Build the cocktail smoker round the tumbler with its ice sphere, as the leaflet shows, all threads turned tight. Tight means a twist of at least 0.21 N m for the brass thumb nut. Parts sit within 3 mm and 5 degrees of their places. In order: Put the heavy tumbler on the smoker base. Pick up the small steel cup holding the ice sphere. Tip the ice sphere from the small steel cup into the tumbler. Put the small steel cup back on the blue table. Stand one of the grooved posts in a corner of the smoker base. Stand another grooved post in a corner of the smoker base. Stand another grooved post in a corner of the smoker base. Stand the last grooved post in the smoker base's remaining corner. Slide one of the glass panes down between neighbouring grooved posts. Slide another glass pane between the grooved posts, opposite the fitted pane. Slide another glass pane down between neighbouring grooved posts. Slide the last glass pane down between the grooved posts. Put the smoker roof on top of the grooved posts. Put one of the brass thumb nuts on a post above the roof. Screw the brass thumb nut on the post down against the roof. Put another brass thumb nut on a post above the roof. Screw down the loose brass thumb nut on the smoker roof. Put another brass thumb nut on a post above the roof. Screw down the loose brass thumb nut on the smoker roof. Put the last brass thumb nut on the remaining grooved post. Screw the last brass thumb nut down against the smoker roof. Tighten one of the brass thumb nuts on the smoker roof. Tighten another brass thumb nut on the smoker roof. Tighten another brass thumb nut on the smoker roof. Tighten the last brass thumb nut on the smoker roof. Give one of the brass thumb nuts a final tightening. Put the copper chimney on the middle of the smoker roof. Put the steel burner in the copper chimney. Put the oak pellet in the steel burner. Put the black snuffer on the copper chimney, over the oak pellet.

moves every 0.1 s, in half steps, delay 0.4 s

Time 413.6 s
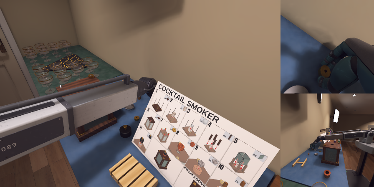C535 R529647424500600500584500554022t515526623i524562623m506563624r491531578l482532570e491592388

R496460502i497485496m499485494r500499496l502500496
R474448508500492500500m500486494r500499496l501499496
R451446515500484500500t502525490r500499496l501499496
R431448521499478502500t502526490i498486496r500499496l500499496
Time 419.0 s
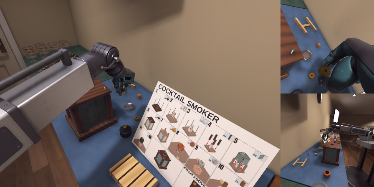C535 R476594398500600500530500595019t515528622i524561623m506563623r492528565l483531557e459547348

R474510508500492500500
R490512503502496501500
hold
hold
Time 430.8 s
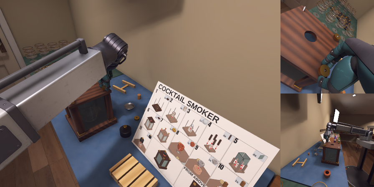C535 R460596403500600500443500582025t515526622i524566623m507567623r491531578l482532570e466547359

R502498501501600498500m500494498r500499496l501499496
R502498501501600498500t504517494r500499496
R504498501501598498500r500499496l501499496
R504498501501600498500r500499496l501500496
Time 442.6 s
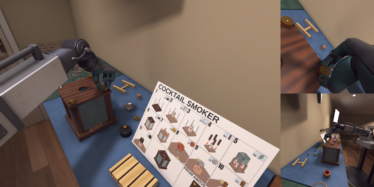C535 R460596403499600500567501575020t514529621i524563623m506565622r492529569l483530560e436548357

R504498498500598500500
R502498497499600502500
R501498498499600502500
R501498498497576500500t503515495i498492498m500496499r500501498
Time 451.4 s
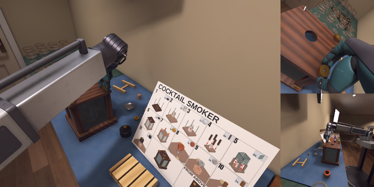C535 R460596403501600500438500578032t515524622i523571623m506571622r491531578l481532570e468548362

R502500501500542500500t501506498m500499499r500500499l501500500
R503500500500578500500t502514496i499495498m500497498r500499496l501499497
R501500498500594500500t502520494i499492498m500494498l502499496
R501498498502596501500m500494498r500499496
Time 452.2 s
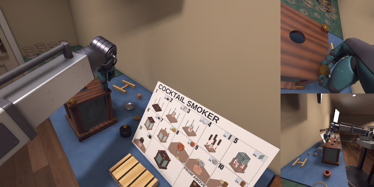C535 R460596403500600499491501600020t514529621i524564623m506564622r492531575l482531567e454548353

R503498500500598500500
R503498500500600500500i498491498m500493497r500499496l500499497
R503498500500600500500r500499496l500500498
R503498500498598499500
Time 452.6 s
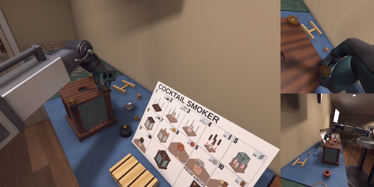C535 R460596403499600500559501581020t514529621i524564623m506564622r492530571l484531562e437548356

R503498500498600499500r500500496l500501498
R503498500498598499500
R503496500500598500500
R503496500499592502500r500500497
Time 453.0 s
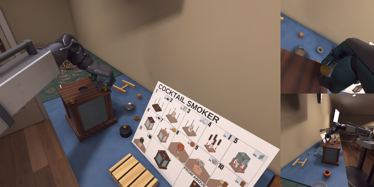C535 R460596403498600501598501520020t514529621i523564623m506564622r492528568l483530559e428548371

R503496500497560500500
hold
hold
hold
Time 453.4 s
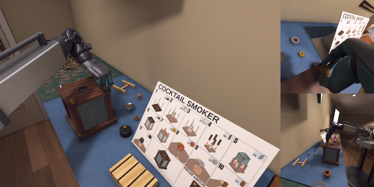C535 R460596403500600502587501450020t514529622i523564623m506564622r492528565l483531557e430547390

hold
hold
R502494497
hold
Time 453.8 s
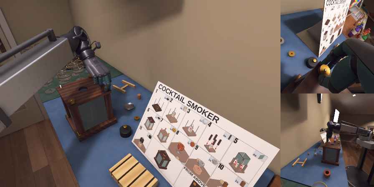C535 R460596403500600500577500436020t514529622i523564623m506564622r492528564l483531556e431547393

hold
R503494500500494500500t503513496i499493498m500495498
R503496500500482500500t501504499i500498499m500498499r500500499
R504496498502448501500t500499500i500501500m500501500r500500501
R503496500500412500500r499500500
R501498498500394500500i500501500m500501500r500500499
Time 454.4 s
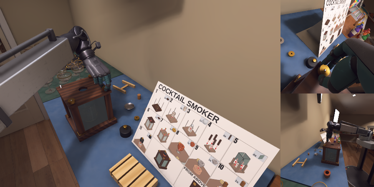C535 R460596403500600500577500436020t514529622i523564623m506564622r492528564l483531556e431547392

R501500498500388500500t499500500i500501500m500501500r500500499
R503500500501388498500t499498500i500503500m500503500
R503500500501390498500t500495499i500506500m500505500r500500503l500500504
R503500500502390501500m500505500l500500505
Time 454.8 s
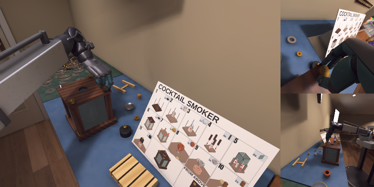C535 R460596403499600500598501478024t515526622i523566623m506565622r492528565l483531557e428547378

R500500500502390501500t501498500m500504501r499502508l500500510
R500500500502390501500r499501506l500500505
R503502500502388501500l500500506
R503500500502390501500r500501503l500500504
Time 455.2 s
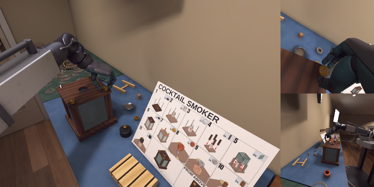C535 R460596403500600498582501557031t514524622i523570623m506569622r492528566l483531558e435547359

R503500500500390503500r500501503l500500504
R503500500500390503500r500501503l500501502
R503500500500396503500r500501502l500501502
R502500501500436503500r500501502l500501502
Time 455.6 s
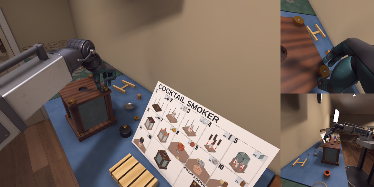C535 R460596403501600498513501599034t515522622i523572623m506572623r491529573l482531565e452547353

Rl500501502
Rl500501502
hold
hold
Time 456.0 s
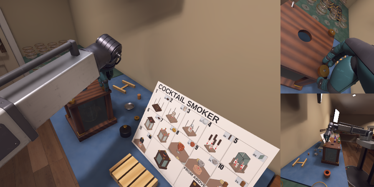C535 R460596403502600500442501581034t515523622i523572623m506572623r492531577l482531568e467547361

hold
hold
R501502498
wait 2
R502500501
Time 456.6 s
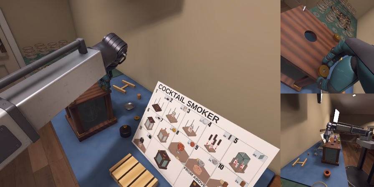C535 R460596403501600500439501579034t515523622i523572623m506572623r492531578l482532570e468547361

hold
Rt500504500i500498500m501496500
Rt500505500i500496500m501495500
Rt500505500m500494500
R503500500t499500500i500496500m500494500
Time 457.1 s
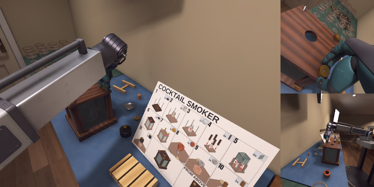C535 R460596403501600500439501579034t515523622i523572623m506572623r492531578l482532570e467548361

Rt500499500i500496500m500496500
Ri500496500
R503500500500522500500t500507498i500499499m500497498r500500499l501500500
R503500500500560500500t501513496i500497499m499495497r500499496l501499497
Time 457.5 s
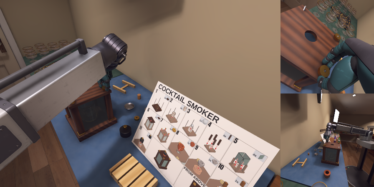C535 R460596403501600500439501579027t515526622i523568623m506567623r492531578l482532570e468548361

R501500498502588501500t501512497l502499496
R501498498502598501500t502512497i499496499m500495498r500499496
R501498498500598500500t503513496i499495499m500494498r500499496l502500496
R502498501500598500500t504514496i499494499m500493498r500499496l501499496
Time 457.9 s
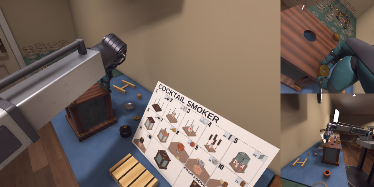C535 R460596403501600499449501586023t515526622i523565623m507564623r492531578l482532570e464548358

R502498501501598498500t504516495i499493498m500491497r500499496
R500498500501598498500m500492497r500499496l501499496
R500498500501598498500t504517495i499492498m500491497r500499496l501500496
R502498501501598498500r500499496
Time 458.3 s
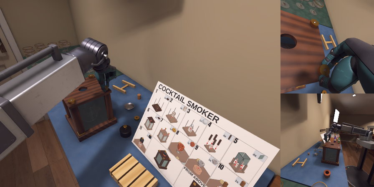C535 R460597403499600499518501598021t514528621i523565622m506564622r492530574l483531565e447548353

R502498501500598500500r500499496
R502498501500600500500r500499496l500501498
R502498501500600500500
R502498501498598499500
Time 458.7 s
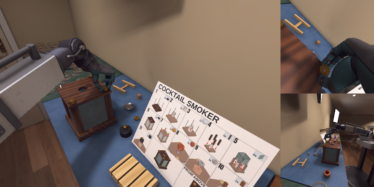C535 R460596403499600500579501562020t514529621i524564622m507563622r492529569l484530560e433548360

R502498501497600500500r500500497
R502498501499600502500
R502498501499576502500
R502498501497536500500
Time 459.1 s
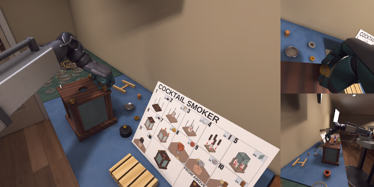C535 R460597403499600501600501493020t514528622i524564622m507563623r492528566l483531557e428548378

hold
hold
R504498501500494500500t503512496i499494498m499493497r500501499
R504498501500482500500t501504499i500498500m500497499r500500499
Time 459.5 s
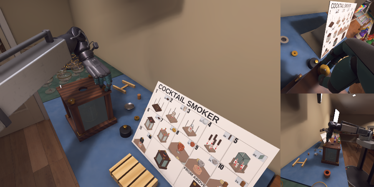C535 R460597403500600501578501437020t514529622i524564622m507563623r492528565l483531557e431547392

R504498501500448500500t500499500i500501500m500501500r500499500
R503498502500410500500r500499500
R502500501500392500500i500501500m500501500
R503500500500392500500t500499500i500501500
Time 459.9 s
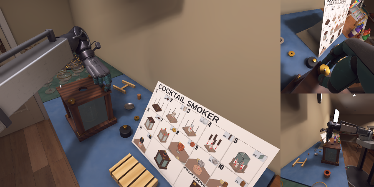C535 R460597403500600501579500439020t515529622i524564622m506563623r493528565l483531557e430548391

R503500500500392500500t500497500i500503500m500502500
R503500500500390500500t500495499i500505500m500507499r500500502l500500503
R503500500502390501500t500496500i500505500m500508499r499503507l499500505
R503500500502390501500t500498500m500505499r499502507l499501510
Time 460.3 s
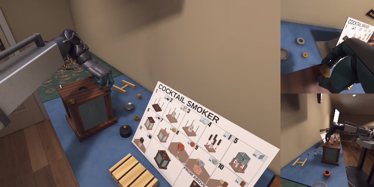C535 R460597403499600500600501500024t515527622i524566623m506566623r493527565l483531557e428548372

R503500500502390501500m500501500r499501506l499501506
R503500500502390501500r500501503
R503500500502392501500r500501503l500501502
R501500498500390503500r500501503l500501503
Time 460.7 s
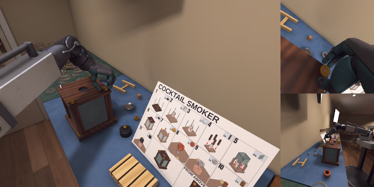C535 R460596403500600498568501573034t515522622i524571623m506573622r492529569l483531560e438548356

R501500498500390503500r499501504l500501505
R503500500500398503500l500500504
R503500500500436503500l500500501
R503498500499476504500l500500501
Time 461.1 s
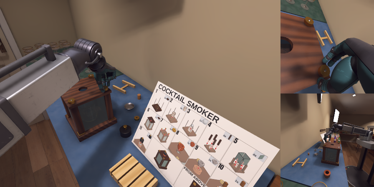C535 R460596403502600499493501600035t515522622i524572623m506572623r492530575l482532566e457548354

hold
hold
Rt500502500i500501500m500499500
Rt500505500i500497500m500496500
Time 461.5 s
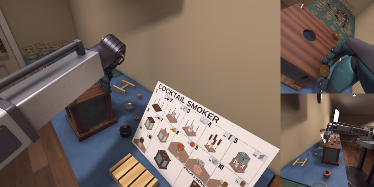C535 R460597403501600501439500579035t515522622i524572623m506572623r491531578l482532569e468548361

Ri500494500
Rt500504500i500492500m500496500
Rt500499500i500497500m500496500
R503500500500508500500i500497500m500496500
R503502500500542500500t500501500i499501500m500501500
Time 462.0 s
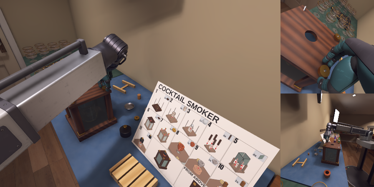C535 R460596403500600500438500579030t515525622i524571623m506570623r491531578l482532570e468548361

R503500500500576500500t501509498i499498500m500498499r500500498l501500500
R501498498500592500500t502516496i499494499m500495498r501499496l501499497
R501498498500600500500t502519494i499491498m500492497l502499496
R502500501501600498500r500499496
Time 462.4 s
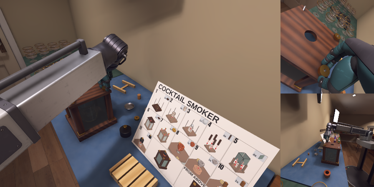C535 R460596403500600500444500583025t515525622i524565623m506565623r491531578l482532570e465548359

R502498501501598498500i498491498m499492498r500499496l502500496
R503498500501598498500t505518494r500499496l501499496
R503498500501598498500r500499496
R503498500501598498500i499491498r500499496l501499496
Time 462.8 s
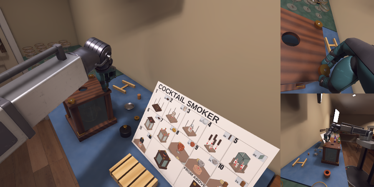C535 R460597403499600499509502600021t513529621i524564623m507565622r492530575l483531567e449548353

R504498501501600498500r500499496l501500496
R504498501500600500500
R503498500500598500500r500499496l500500498
R503498500498598499500
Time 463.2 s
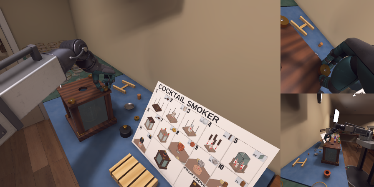C535 R460597403499600500573501569020t513529621i523564623m506564622r492529571l484531562e434548359

R503498500497600500500
R503498500499598502500t504517495m500494498r500500497l500501499
R503498500499592502500
R503498500497560500500
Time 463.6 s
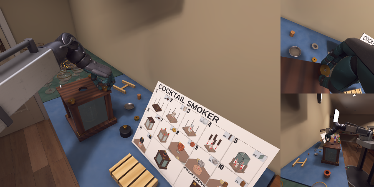C535 R460597403499600501600501502020t514529622i524564623m505564622r492528568l484530558e427548376

Rt504515495r500501498
Rt504514495i498492498m500494497
R503498500500500500500t503509498i499495499m501497499r500501498
Rt502506498i499496499m501498499
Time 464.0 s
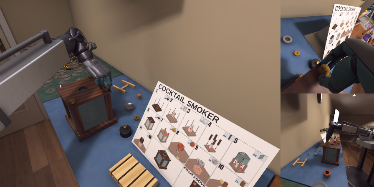C535 R460597403499600501579501439020t514529622i524564623m505564623r492528565l483531557e431547392

R501498498500494500500t501502500i500499500m500499500r500500499
R503498500500482500500t500501500i501500500m499500500r500500501
R503498500500448500500t499500500i500501500
R503500500500410500500m500501500
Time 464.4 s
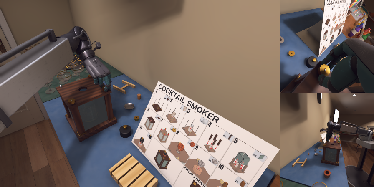C535 R460597403500600501577501436021t514529622i524564623m506564623r492528564l483531556e431548393

R503500500500394500500t500500499i500501500m500501500
R503500500501390498500t500497500i500503500m500503500r500500499
R503500500501390498500t501494500i500506500m500506500r500500503l500499504
R503500500501388498500t501495500l499500504
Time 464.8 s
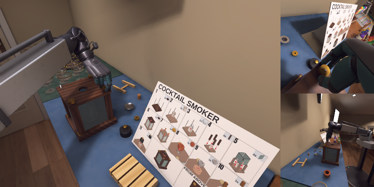C535 R460597403499600500591501459024t514527622i524566623m505565623r492528565l483531557e428548383

R503500500502388501500t501498500m501504500r499502509l499500509
R501498498502390501500m501501500l500500505
R503498500502390501500r499501505l500501508
R503500500502390501500r500501503l500501506
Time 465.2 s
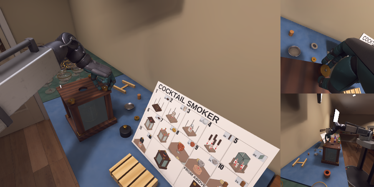C535 R460597403499600499592501540031t514524622i524570623m505570623r492528567l483531558e432548362

R503500500502390501500r500501503
R503500500502388501500
R503500500500390503500l500501502
R503498500500398503500
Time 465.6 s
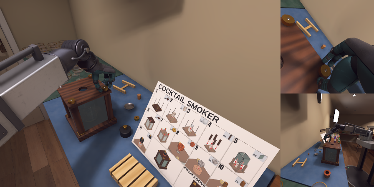C535 R460597403500600498534502594034t515523622i524572623m506572623r491530575l482531566e447548353

R503498500500436503500
R503498500500476503500
hold
hold
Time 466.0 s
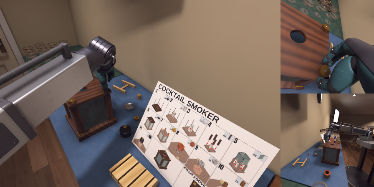C535 R460597403502600499454501589034t515523622i524572623m506572623r492531578l482532570e465548360

Rt500502500i500498500m500498500
Rt500506500i500494500m500495500
Rm500495500
Rt500505500i500494500m500495500
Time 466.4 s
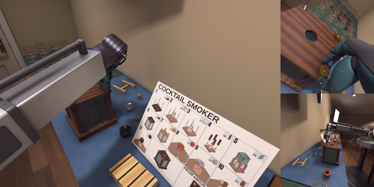C535 R460597403501600500438500579034t515523622i524572623m506572623r491531578l482532570e468548361

Rt500502500i499499500m500499500
R503500500500502500500t501507498i499497499m500498499r500500498l501500499
R503500500500510500500t501514495i499494498m500495497r500499496l501499496
R502500501500520500500t502518494i499492498m500493497
R500500500500536500500i499492498r500499496l502499496
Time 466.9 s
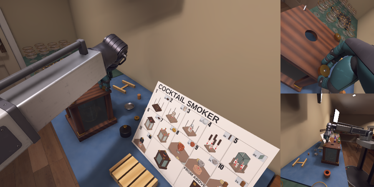C535 R460597403501600500438500579024t515527622i524566623m506566623r491531578l482532570e468548361

R502498501502548501500t502517494i499491498m499493498r500499496l502500496
R502498501502552501500r500499496
R502498501500554500500r500499496l501499496
R502498501500556500500t503518494m500494498r500499496l500499496
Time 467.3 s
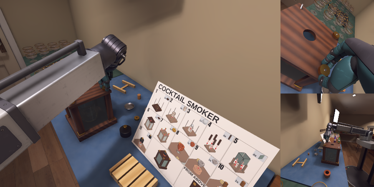C535 R460597403501600500447501585021t515529622i524565623m506564622r492530575l482531566e465548359

R502498501501556498500
R503498500501556498500r500499496l500500497
R502498501500554500500r500499496
R502498501502554501500
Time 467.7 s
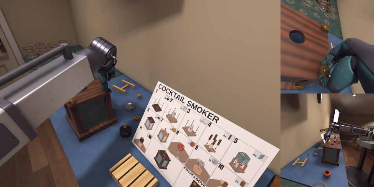C535 R460597403500600499484501599020t514529622i524564622m506564622r492529571l484531562e456548354

R503498500503554500500r500500496l500501499
R503498500500554500500
R504498501500556500500
R504498501500554500500
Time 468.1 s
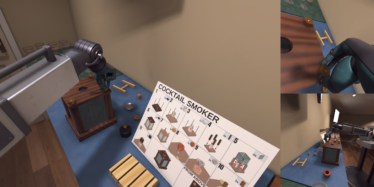C535 R460597403500600499524501597020t514528622i524564622m506564622r492528567l483530558e446548352

R503498500500554500500
R503498500500556500500
R503498500498556499500
R503498500498556499500
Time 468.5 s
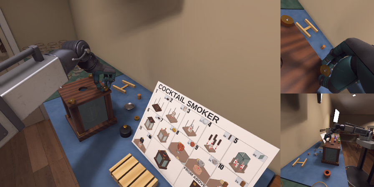C535 R460597403499600500561500579020t515529622i524564622m506564622r492528565l483531556e438548355

R503498500500554500500
R503498500500554500500
R503498500500554500500
R503498500500556500500
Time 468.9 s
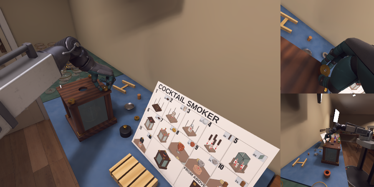C535 R460597403499600500587501549020t514529622i524564623m506564622r492528565l483531556e431548363

R503498500499556502500
R503498500499554502500
R503498500499554502500t504517494i498491498m500493497r500501498
R504498498499556502500
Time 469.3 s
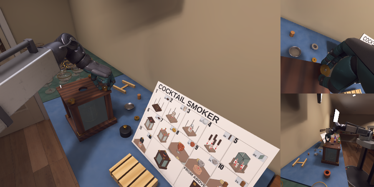C535 R460597403499600501599500511020t514529622i524564623m506564622r492528565l483531556e428548372

R504498498497556500500
R503498500497556500500
R503498500500550500500
R504498498500532500500
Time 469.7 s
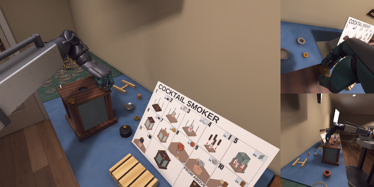C535 R460597403499600501596501471020t515529622i524564623m506564622r492529564l483531556e428548383

hold
hold
R503498500499494502500t503513496i498494498m500495498
R503498500499482502500t501505499i499498500m500498500r500500499
